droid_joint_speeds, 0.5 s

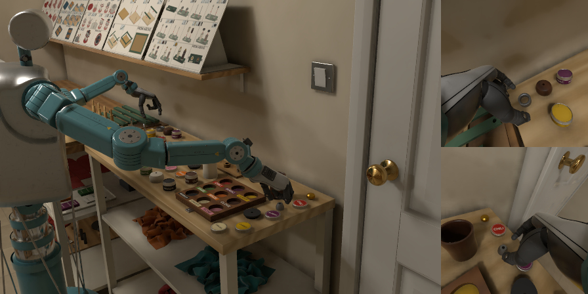R joints 56 60 -37 48 59 -45 52, 595 -652 42, 35 25 -90, 50 -87 -5, 21, tips 15 22 124, 16 73 125, 6 43 74. L joints 56 36 -19 68 59 -70 10, 654 326 84, -1 -39 -92, -100 0 1, 42, tips 15 -7 124, 15 -86 125, 6 -43 74. Torso joints 264. Base. Camera -211 -1596 656, 51 79 -34, 83 -55 -4

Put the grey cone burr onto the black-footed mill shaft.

[0.03, -0.15, -0.01, -0.20, -0.03, 0.11, -0.07, 0.88, 0.000, 0.014, -0.002, 0.000, -0.015, -0.002, 0.000, 0.000, -0.003, 0.00, 0.00, 0.00, 0.00, 0.00, 0.00, 0.00, 0.56, 0.000, 0.000, 0.000, 0.000, 0.000, 0.000, 0.000, 0.000, 0.000, 0.000, 0.000, 0.000, 0.000]
